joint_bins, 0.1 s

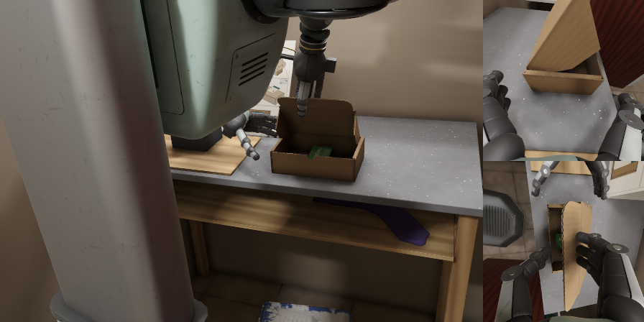R joints 89 11 -100 88 -65 -5 150, 550 66 193, 14 23 -96, 95 26 19, 40, tips 0 -30 145, 23 28 147, 0 28 147, -23 28 146. L joints 59 50 -103 72 -10 40 136, 571 190 58, 20 -84 -50, -97 -22 0, 126, tips 0 94 132, 23 -92 134, 0 -91 135, -23 -92 135. Torso joints 840. Base. Camera -403 -446 594, 71 54 -45, 56 -82 -9

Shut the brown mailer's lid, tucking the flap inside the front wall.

128 128 128 128 128 128 128 82 128 128 128 128 128 128 128 128 128 128 128 128 126 124 129 124 128 129 128 255 128 128 128 128 128 128 128 128 128 128 128 128 128 128 128 128
